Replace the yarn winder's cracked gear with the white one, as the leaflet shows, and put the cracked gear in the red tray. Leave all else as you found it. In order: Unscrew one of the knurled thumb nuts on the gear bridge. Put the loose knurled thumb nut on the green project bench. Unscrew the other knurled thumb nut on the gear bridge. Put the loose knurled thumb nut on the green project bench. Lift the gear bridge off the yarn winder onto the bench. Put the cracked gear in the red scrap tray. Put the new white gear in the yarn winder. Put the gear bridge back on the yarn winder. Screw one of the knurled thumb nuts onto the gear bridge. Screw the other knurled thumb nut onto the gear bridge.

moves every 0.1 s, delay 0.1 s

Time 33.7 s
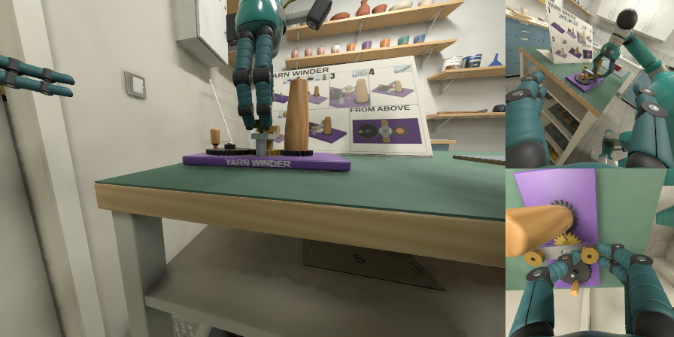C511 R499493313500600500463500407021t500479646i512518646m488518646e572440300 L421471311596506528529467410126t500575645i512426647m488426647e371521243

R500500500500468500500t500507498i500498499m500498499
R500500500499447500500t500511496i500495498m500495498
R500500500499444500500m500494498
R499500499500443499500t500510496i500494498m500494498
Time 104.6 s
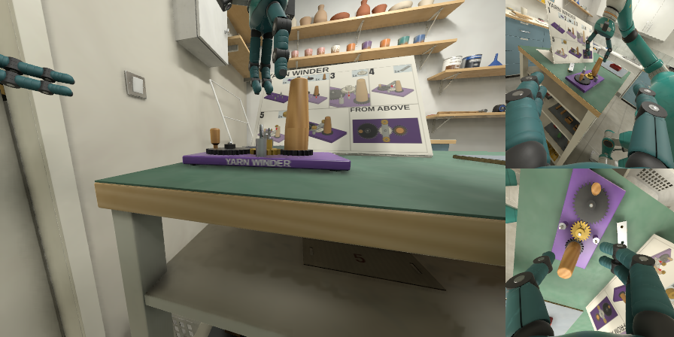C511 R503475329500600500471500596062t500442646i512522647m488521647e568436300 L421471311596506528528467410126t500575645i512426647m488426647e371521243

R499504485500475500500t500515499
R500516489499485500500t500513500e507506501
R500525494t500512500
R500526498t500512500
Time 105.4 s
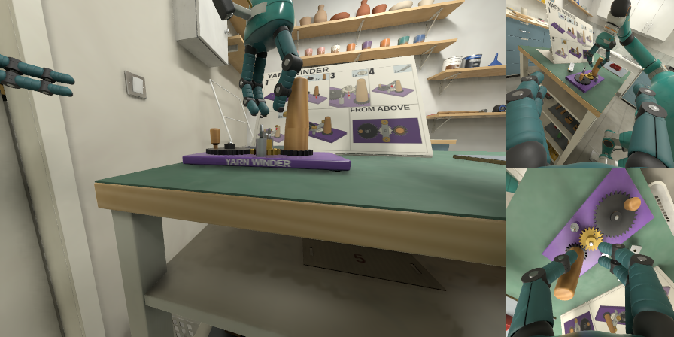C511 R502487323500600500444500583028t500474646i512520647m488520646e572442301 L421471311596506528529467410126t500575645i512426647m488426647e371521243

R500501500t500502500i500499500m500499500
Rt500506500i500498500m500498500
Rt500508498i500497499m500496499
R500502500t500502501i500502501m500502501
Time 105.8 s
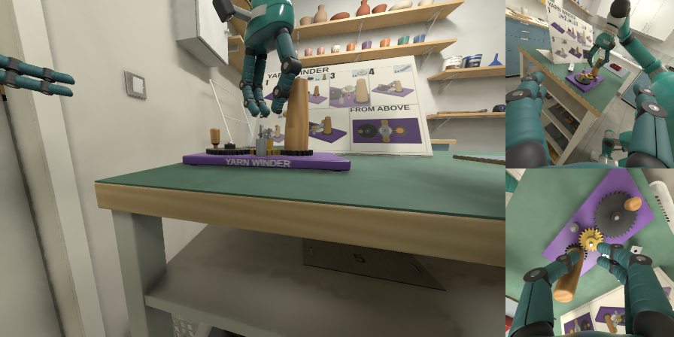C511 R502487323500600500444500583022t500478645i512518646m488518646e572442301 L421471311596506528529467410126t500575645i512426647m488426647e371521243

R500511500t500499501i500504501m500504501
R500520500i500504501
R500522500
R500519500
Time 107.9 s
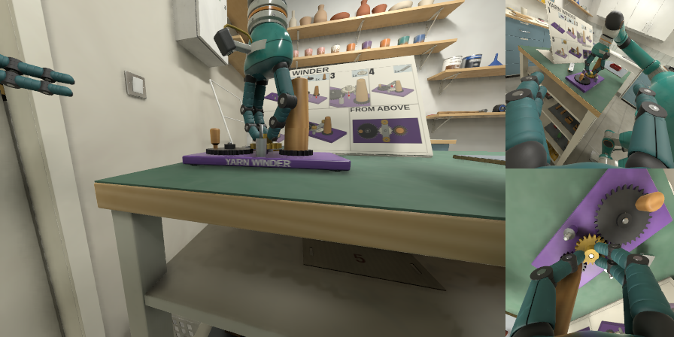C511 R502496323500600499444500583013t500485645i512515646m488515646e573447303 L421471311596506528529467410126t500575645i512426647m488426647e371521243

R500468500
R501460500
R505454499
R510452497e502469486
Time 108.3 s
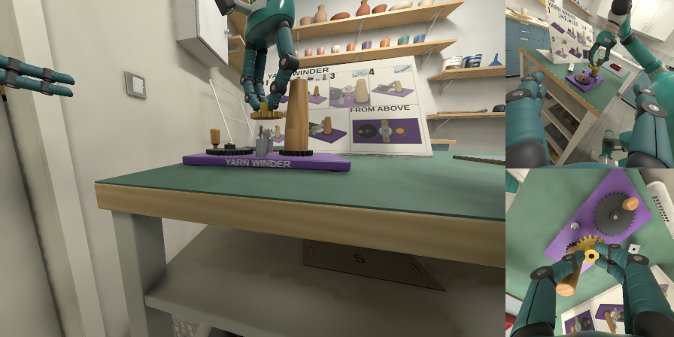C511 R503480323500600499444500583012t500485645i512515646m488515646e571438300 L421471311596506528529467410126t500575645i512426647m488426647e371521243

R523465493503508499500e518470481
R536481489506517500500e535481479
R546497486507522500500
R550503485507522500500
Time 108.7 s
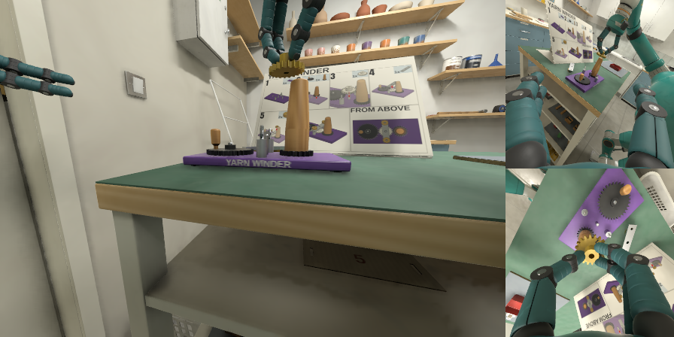C511 R514467320500600505458495591012t500485645i512515646m488515646e584429291 L421471311596506528528467410126t500575645i512426647m488426647e371521243

R551505484506521500500
R550505484505520500500
R551505484506521500500e543503466
R550505485506521500500e540504463
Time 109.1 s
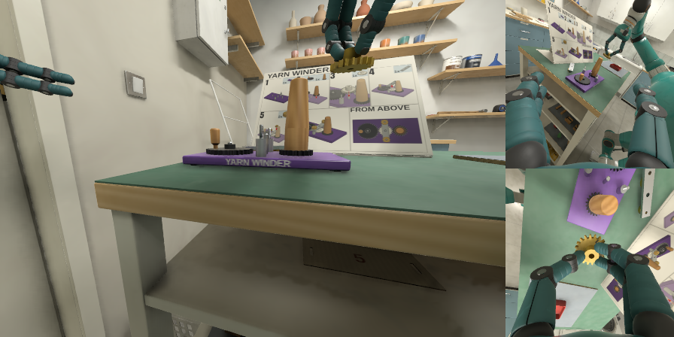C511 R536470313503599514489486598012t500485645i512515646m488515646e604431278 L421471311596506528529467410126t500575645i512426647m488426647e371521243

R550505485506521500500e538508462
R550506484506520500500e534511461
R551506484506521500500e533512457
R550506485506521500500
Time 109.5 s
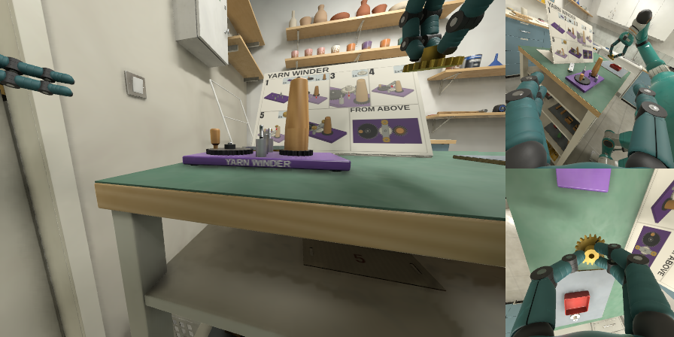C511 R558472306508597522519476595012t500485645i512515646m488515646e620435260 L421471311596506528529467410126t500575645i512426647m488426647e371521243

R550505484506521500500
R550505484506520499500
R551505484506521499500
R551506485506521500500
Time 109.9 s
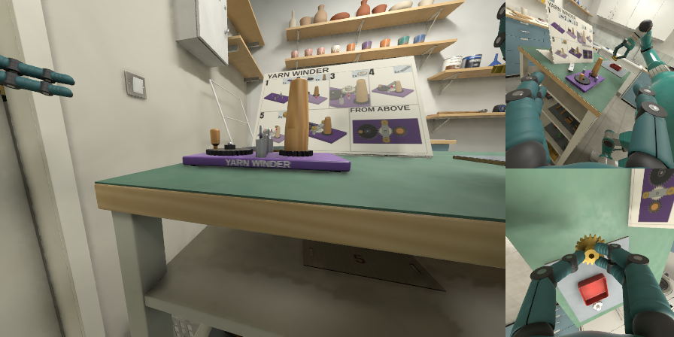C511 R577474300515595527544469584012t500485645i512515646m488515646e628441245 L421471311596506528529467410126t500575645i512426647m488426647e371521243

R550506485506521500500
R550506485506521500500
R550505485506520500500e503518456
R551505485507521499500
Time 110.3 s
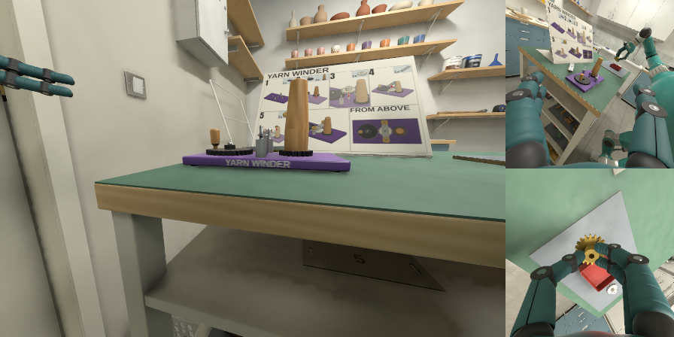C511 R602477293525592530570462560012t500485645i512515646m488515646e632450219 L421471311596506528529467410126t500575645i512426647m488426647e371521243

R550506485507521499500
R549506485506520500500
R544510486505518500500e494511470
R536516489504515499500e495511476
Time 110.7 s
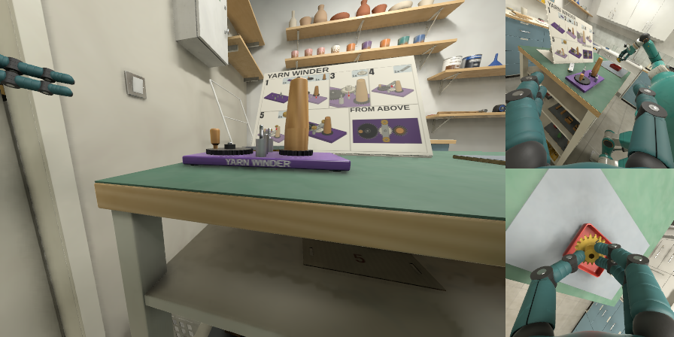C511 R621479287533590530583458536012t500485645i512515646m488515646e631454206 L421471311596506528529467410126t500575645i512426647m488426647e371521243

R521520494503509499500
R508520498
R501513500500501500500
R499505500
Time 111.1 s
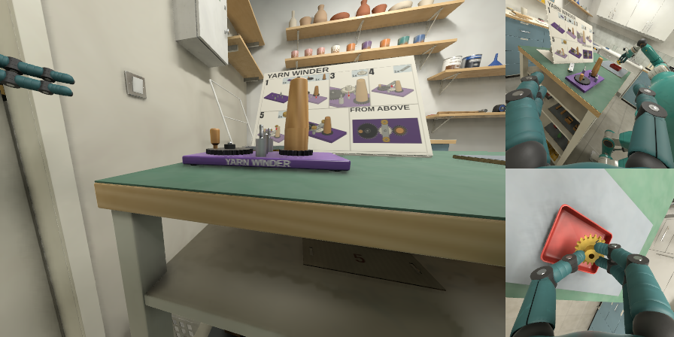C511 R632488283538588528587456521012t500485645i512514646m488515646e629457198 L421471311596506528529467410126t500575645i512426647m488426647e371521243

hold
hold
R500509500
R500519500
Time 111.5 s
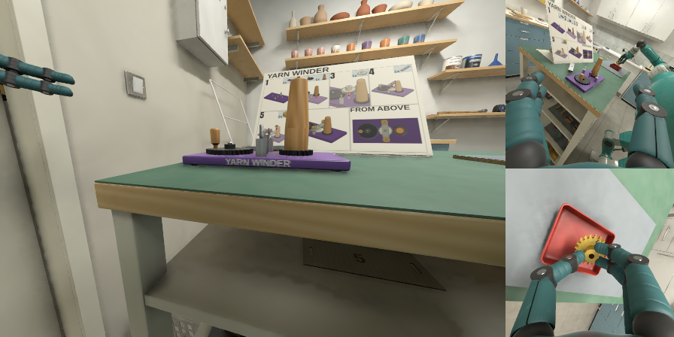C511 R632488283538588528587456521012t500485645i512514646m488515646e629457198 L421471311596506528529467410126t500575645i512426647m488426647e371521243

R500521499
R500517499e499504495
R500510500501500500500
hold
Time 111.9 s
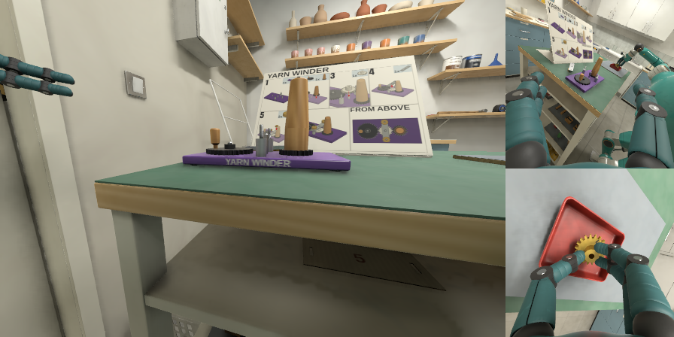C511 R632497283538588528587456521012t500485645i512514646m488515646e628458196 L421471311596506528529467410126t500575645i512426647m488426647e371521243

hold
hold
R500501500
R500503500
R500504500
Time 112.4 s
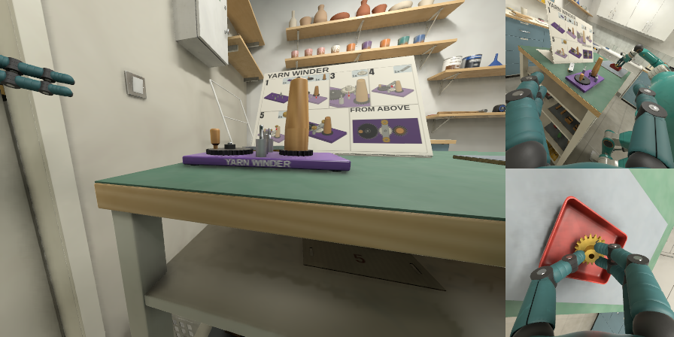C511 R632497283538588529587456521012t500485645i512514646m488515646e628458196 L421471311596506528529467410126t500575645i512426647m488426647e371521243

R500504500
R500504500
R500504500
R500505499
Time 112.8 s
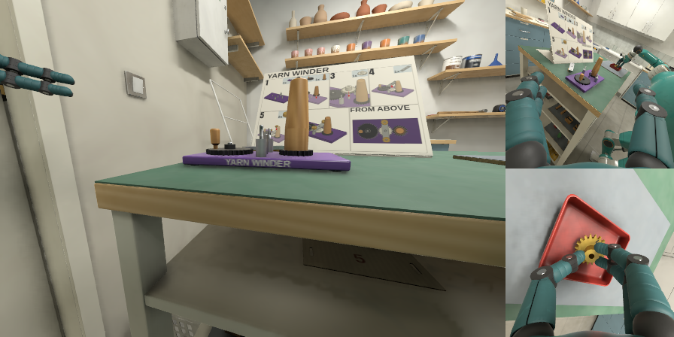C511 R632499283538588529587456521012t500485645i512514646m488515646e628458195 L421471311596506528529467410126t500575645i512426647m488426647e371521243

R500500500
hold
Ri500491497m500493498
hold
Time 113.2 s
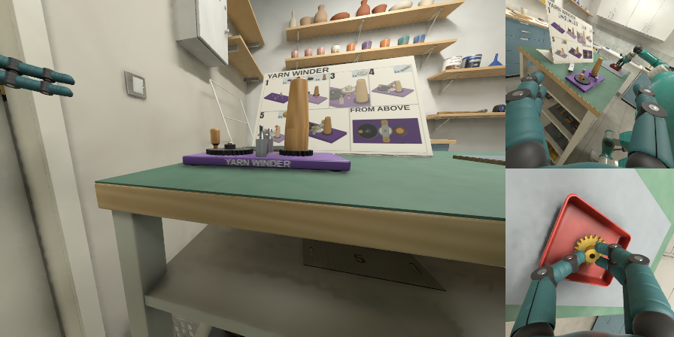C511 R632499283538588528587456521012t500486644i512515646m488515646e628458195 L421471311596506528529467410126t500575645i512426647m488426647e371521243

hold
hold
Rt500506498i500493498m500494499
Rt500503499i500497499m500498499
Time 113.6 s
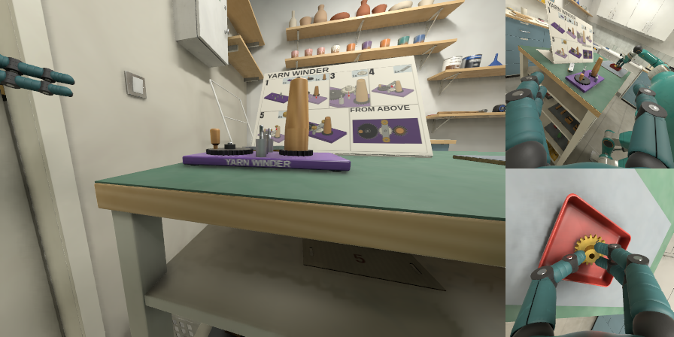C511 R632499283538588528587456521012t500486645i512515646m488515646e628458195 L421471311596506528529467410126t500575645i512426647m488426647e371521243

R500500499t500499500i500501500m500501500
R500498499
R500490500t500499500i500501500m500501500
R501480500t500498500i500502500m500503500
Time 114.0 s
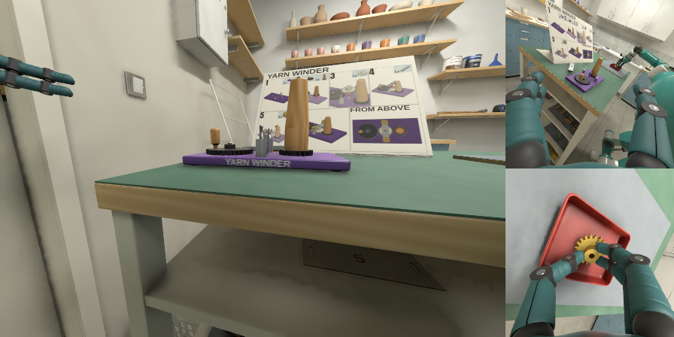C511 R632498283538588528587456521015t500484645i512516647m488516646e628458195 L421471311596506528529467410126t500575645i512426647m488426647e371521243

R506472499t500496500i500504500m500504500
R512470497499501501500e502500505
R517478496497505505500t500497500e503499509
R521488496495509510500t500498500e503495511
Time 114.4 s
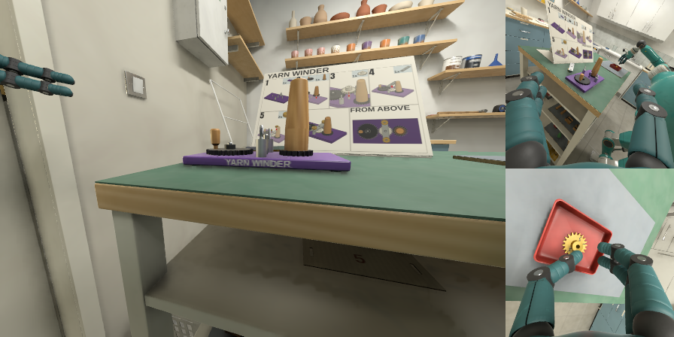C511 R636486282535590526589459519023t500480645i512520647m488520646e628457197 L421471311596506528529467410126t500575645i512426647m488426647e371521243

R527492495494511512500t500498500i500501500m500501500e503494511
R531493493494512511500e504497512
R533493492494512511500e503493512
R534493493494511511500e501485512
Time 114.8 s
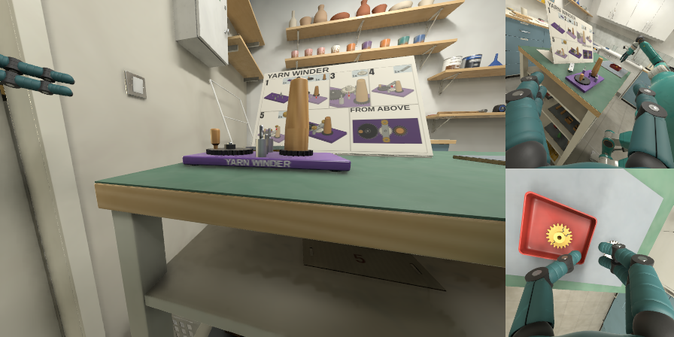C511 R648483279522597513597477505025t500478645i512521647m488521646e630455203 L421471311596506528529467410126t500575645i512426647m488426647e371521243

R534493493494511511500e499481512
R533494493495511511500e499481515
R530495493495511511500e500484519
R524498495495511510500e501489521
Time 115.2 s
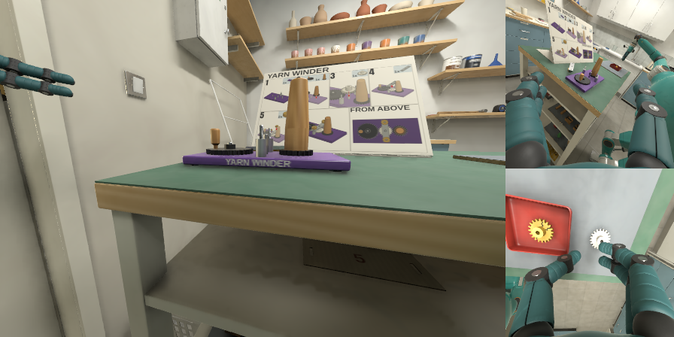C511 R661481276507600504599493493025t500478645i512521647m488521646e630448207 L421471311596506528529467410126t500575645i512426647m488426647e371521243

R517509496496507506500e500493512
R512519497
R507522498
R503519499
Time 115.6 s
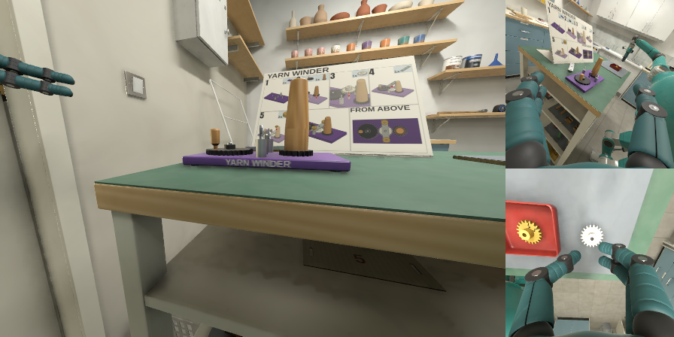C511 R667485274500600499599500485025t500478645i512521647m488521646e630445213 L421471311596506528529467410126t500575645i512426647m488426647e371521243

R500512499
R500506500
hold
hold
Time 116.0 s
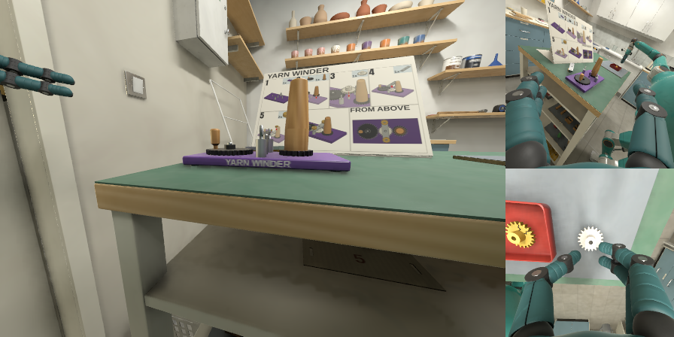C511 R668490274500600500599500485025t500478645i512521647m488521646e630445212 L421471311596506528529467410126t500575645i512426647m488426647e371521243

R500500500
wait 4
R500511500
R500521501500499500500
R500522501
R500518501
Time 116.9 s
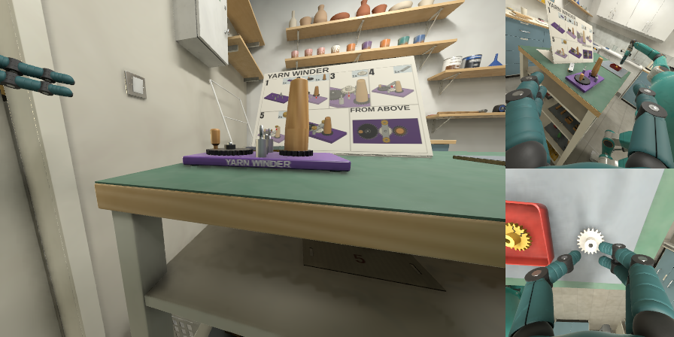C511 R668496274500600499599500485025t500478645i512521647m488521646e630445211 L421471311596506528529467410126t500575645i512426647m488426647e371521243

R499515500
R500512499t500503500i500495500m500496500
R500507499t500510500m500490500
Rt500507500i500495500m500496500
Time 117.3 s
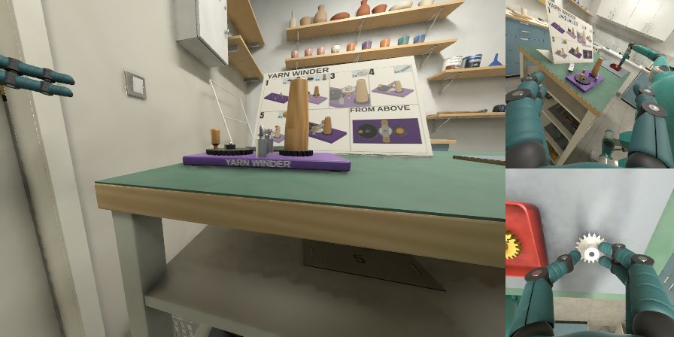C511 R668502274500600499599500485022t500480645i512519647m488519646e630445211 L421471311596506528529467410126t500575645i512426647m488426647e371521243

Ri500494500m500495500
Rt500501500i500499500m500499500
Rt500504499i500497499m500496499
Rt500507497i500495498m500495498
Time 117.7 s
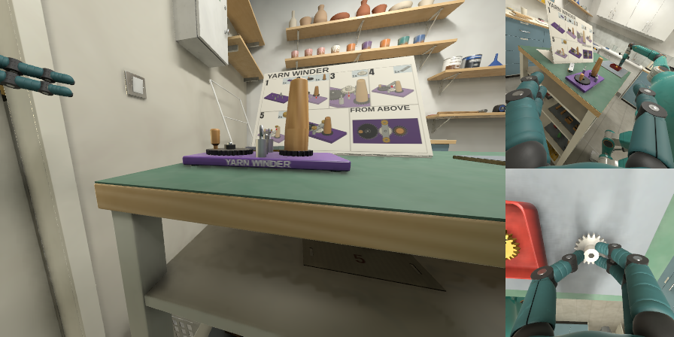C511 R668502274500600500599500485014t500484646i512516647m488515647e630445210 L421471311596506528529467410126t500575645i512426647m488426647e371521243

hold
Rt500507497i500494498m500494498
hold
Rt500507498
R500498501i500493497
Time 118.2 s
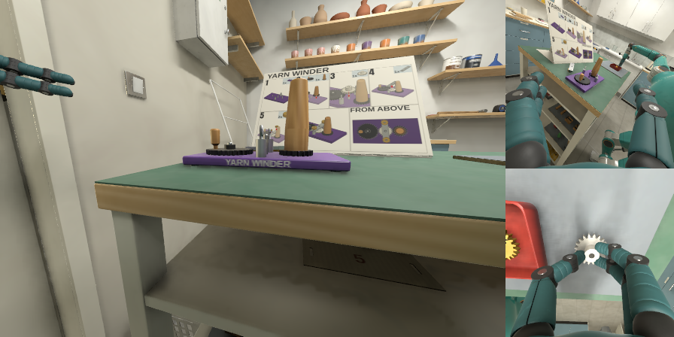C511 R668502274500600500599500485012t500486645i512516647m488514646e630445210 L421471311596506528529467410126t500575645i512426647m488426647e371521243

R498488501
R494479502500499500500t500508497m500494498e500502499
R481477505500492500500i500494498
R466481510500485500500
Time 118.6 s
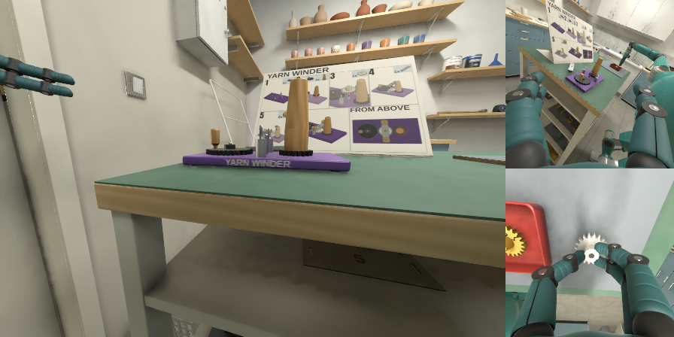C511 R665496275500600500599500487011t500486645i512515646m488513646e630446210 L421471311596506528529467410126t500575645i512426647m488426647e371521243

R455485513500481500500
R451488514500480501500
R449489515500479501500t500510496i500493498m500493498e502503505
R449489515500480501500
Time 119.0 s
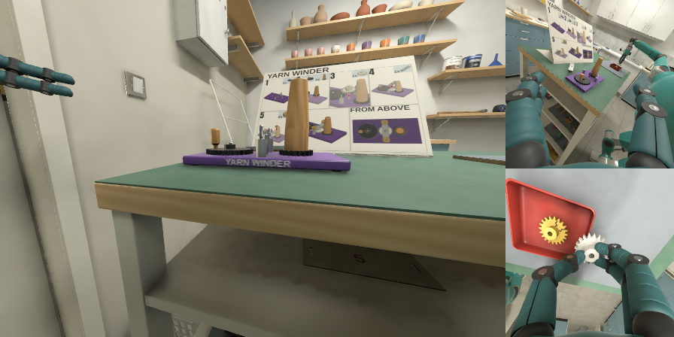C511 R649490280501600500599499512011t500486645i512515646m488513646e629445209 L421471311596506528529467410126t500575645i512426647m488426647e371521243

R448489516500480501500
R448489515500479501500i500492497
R448489515500479500500
R449489515500479500500
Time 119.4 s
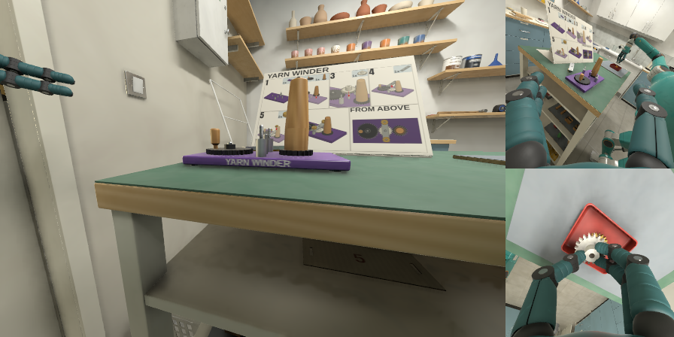C511 R626485287500600500591500542011t500486645i512515647m488514647e630445215 L421471311596506528529467410126t500575645i512426647m488426647e371521243

R448489516500479501500
R449489515500480501500
R449490515500480501500
R448490515499479501500
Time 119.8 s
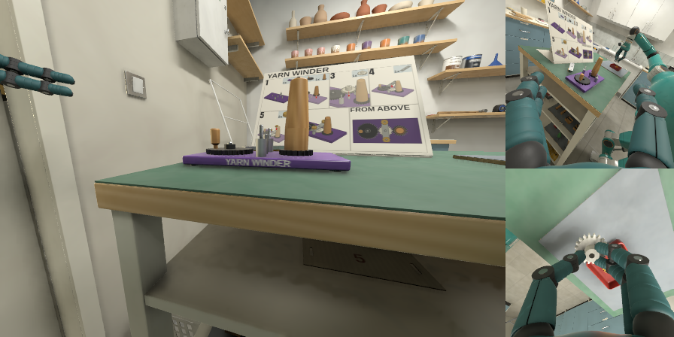C511 R604481293501600500574499567011t500486645i512515647m488513647e631445228 L421471311596506528529467410126t500575645i512426647m488426647e371521243

R448489515499479500500
R449489515500480500500e487495548
R448489515500480501500
R449489515500480501500
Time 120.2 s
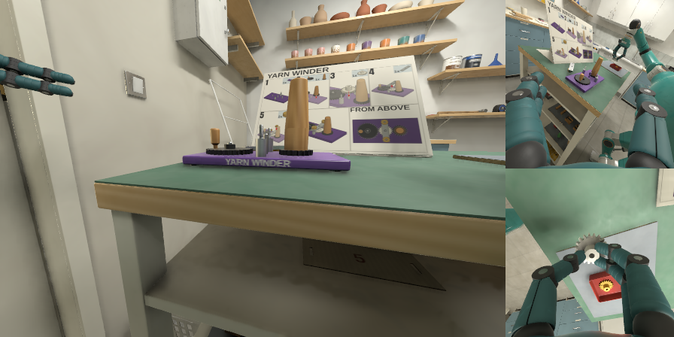C511 R582476300501600500549500587011t500486645i512515647m488513647e628445249 L421471311596507528529467410126t500575645i512426647m488426647e371521243

R448490515500479501500
R449490515500479500500e470491545
R448489515500479500500e466485540
R448489515500480501500e464481533
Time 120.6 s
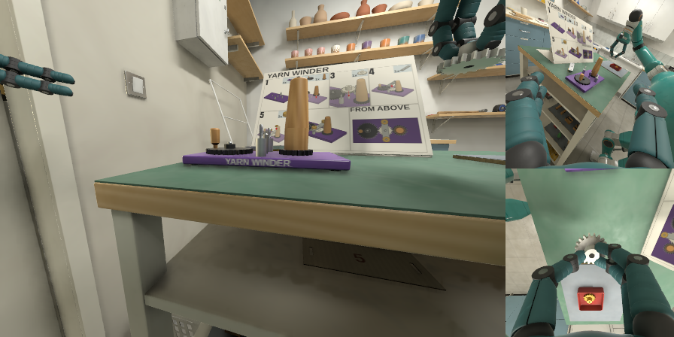C511 R559471307501600500520500598011t500486645i512515647m488513647e617441270 L421471311596507528529467410126t500575645i512426647m488426647e371521243

R449490514500480501500e462480528
R449490514500480500500e459478524
R449489515501479500500e456482524
R449489515501479501500e455489524
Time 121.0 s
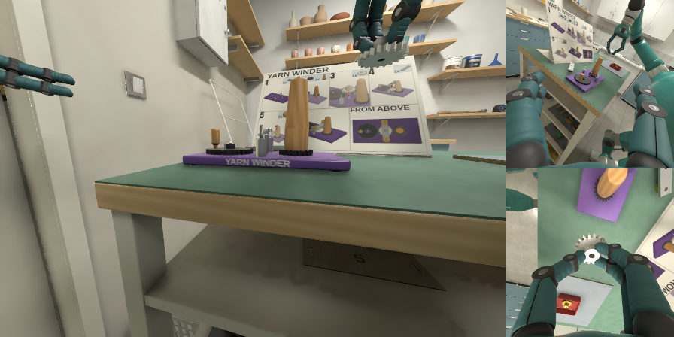C511 R537467313501600499490501599011t500486645i512515647m488513647e600432283 L421471311596507528529467410126t500575645i512426647m488426647e371521243

R448490515500479501500e453488519
R450491515500480500500e452486514
R452499513501480500500e455493513
R459511512501482500500e464503513
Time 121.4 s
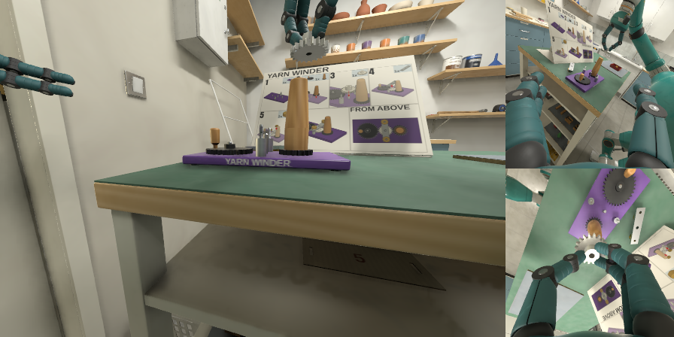C511 R512462321501600499456501590011t500486645i512515647m488513647e575427293 L421471311596506528529467410126t500575645i512426647m488426647e371521243

R474530508500489501500e482513512
R488544504
R497547501
R500538500
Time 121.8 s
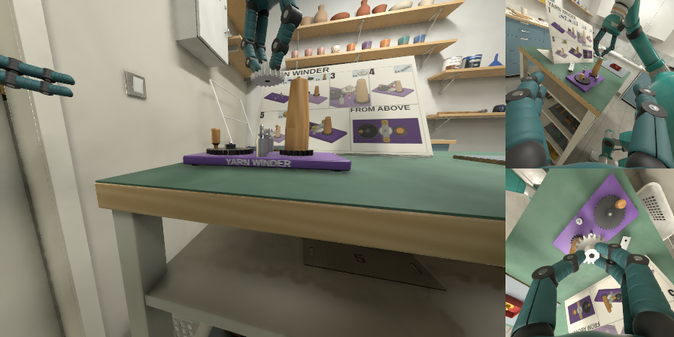C511 R503474324500600499444501583011t500486645i512515647m488513647e570431297 L421471311596506528529467410126t500575645i512426647m488426647e371521243

R500529500
R500521500
R500511500
hold
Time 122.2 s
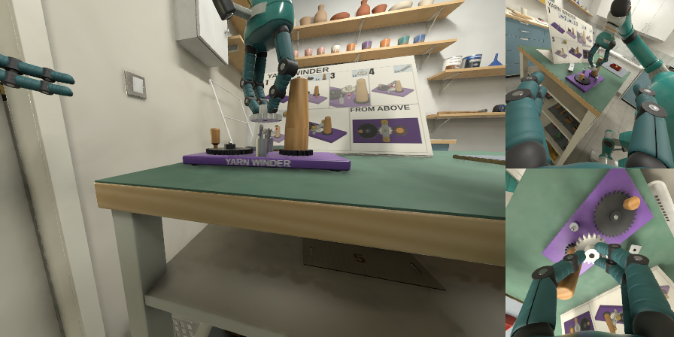C511 R502487324500600500444500583011t500486645i512515647m488513647e572438300 L421471311596506528529467410126t500575645i512426647m488426647e371521243

hold
R501504499
R502507499
R502506500
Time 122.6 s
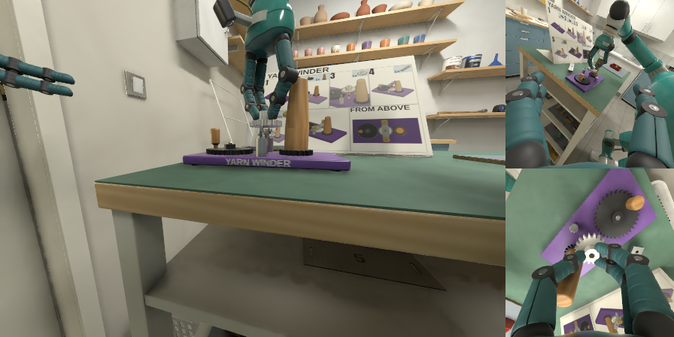C511 R503489323500600500444500583011t500486645i512515647m488513647e573439300 L421471311596506528529467410126t500575645i512426647m488426647e371521243

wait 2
Rm500492497
hold
R500502500
R499504500
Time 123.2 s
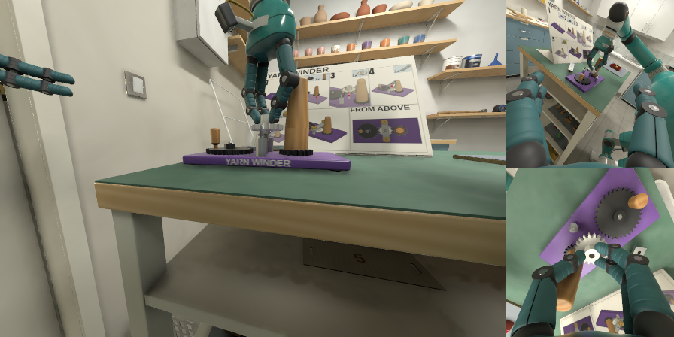C511 R503490323500600500445500583011t500486645i512515647m488513647e573439300 L421471311596506528529467410126t500575645i512426647m488426647e371521243

R499506500
R500506500
R501505500
R500505500
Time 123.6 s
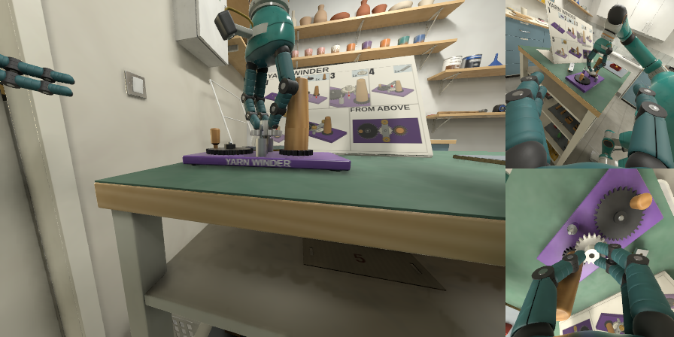C511 R503493324500600500444500583011t500486645i512515647m488513647e573441300 L421471311596506528529467410126t500575645i512426647m488426647e371521243

R500505500
R500505500e499499500
R500505500
R500505500
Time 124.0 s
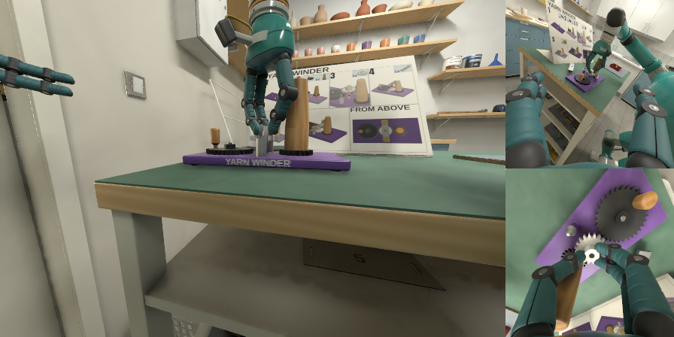C511 R503495324500600500444500583011t500486645i512515647m488513647e573441301 L421471311596506528529467410126t500575645i512426647m488426647e371521243

R501506500
R501505500
R501505500
R500506500
